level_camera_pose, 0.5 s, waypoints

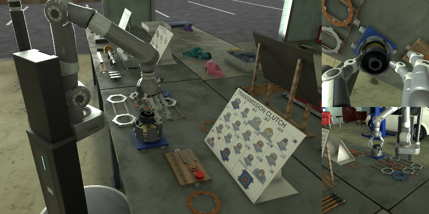R -57 607 1142, 0 100 -2, 73 -2 -69, 76, tips 0 -51 176, 30 95 176, 0 48 178, -30 94 176. Base. Camera 1601, 0 45 89, 100 0 0
R486652536500600498573498431076t500500500i500500500m500500500r500500500 B500500500

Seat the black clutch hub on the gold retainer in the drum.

R486662536500600498573498431061t500516498m500475496
